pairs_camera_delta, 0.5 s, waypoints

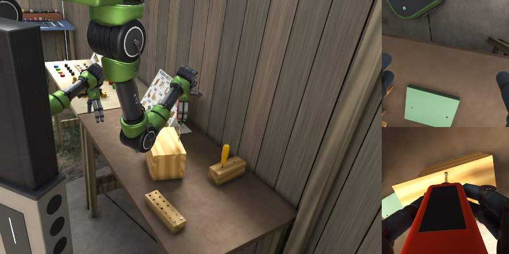R -43 -54 1434, -9 87 49, 8 49 -87, 35, tips 0 -25 143, 12 26 145, -12 27 146. L -482 -60 1531, -6 93 37, -60 -33 73, 125, tips 0 72 146, 12 -70 147, -12 -70 147. Base. Camera 1781, 11 -87 -48

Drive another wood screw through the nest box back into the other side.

R: position x=-2 y=+14 z=+6 rotation rx=+0.0 ry=+0.5 rz=+0.5 grip=-15 thumb thumb_x=+0 thumb_y=+40 thumb_z=-23 index index_x=+0 index_y=-35 index_z=-15 middle middle_x=+0 middle_y=-35 middle_z=-15 | L: position x=+1 y=+0 z=+1 rotation rx=+0.0 ry=-0.1 rz=+0.1 grip=-1 thumb thumb_x=+0 thumb_y=+0 thumb_z=+0 index index_x=+0 index_y=+0 index_z=+0 middle middle_x=+0 middle_y=+0 middle_z=+1 | base forward=+0 left=+0 turn_left=+0.0
